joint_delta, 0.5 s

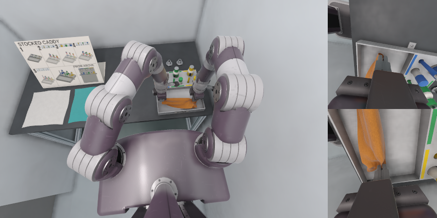R joints 9 41 45 82 1 13 -100, 413 -246 39, -1 1 -100, 100 0 -1, 3. L joints -32 56 16 87 0 21 122, 420 -34 65, -1 0 -100, 100 0 -1, 3. Torso joints 801. Base. Head -6 66. Camera 3 -8 854, 40 -4 -91, -10 -100 0

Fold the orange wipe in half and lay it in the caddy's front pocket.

R500529502479500488500497 L502513499488499499498502 B500500500
